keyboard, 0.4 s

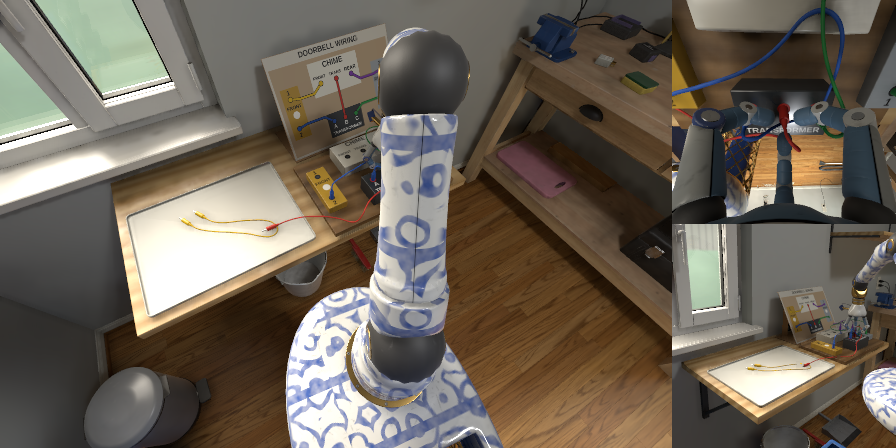R 141 603 580, 4 100 0, 100 -4 0, 25, tips 0 -20 133, 18 10 133, -18 11 133. Base. Camera 1538, 0 84 55, 100 0 0

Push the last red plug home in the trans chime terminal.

> a23 r49 s10 i8 q2 j1 x2 thumb 0 1 0
